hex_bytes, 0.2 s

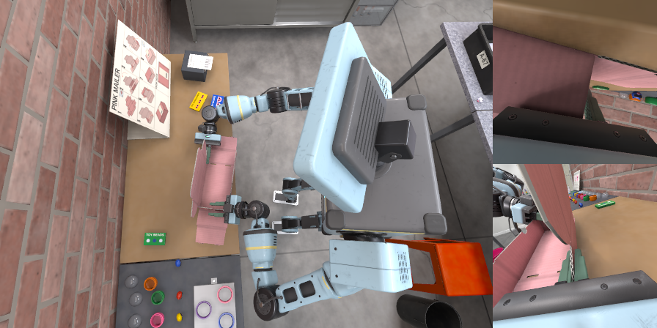R -120 1057 327, -8 26 -96, -100 1 8, 2. L -83 1049 114, -88 47 7, -7 1 -100, 31. Base. Camera 1092, 5 96 29, 100 -6 0

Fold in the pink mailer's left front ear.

800800800800800800FFF800800800800800800FF6800800800
